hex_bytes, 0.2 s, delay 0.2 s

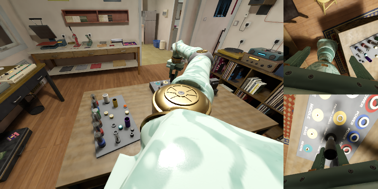R 236 391 701, 0 100 0, 76 0 -64, 29. L -346 170 21, 0 100 0, 31 0 95, 110. Base. Head -72 39. Camera 546, 0 63 78, 100 0 0

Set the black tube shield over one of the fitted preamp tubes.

7FD7F98B5800800800FFF800800800800800800000800800800800800
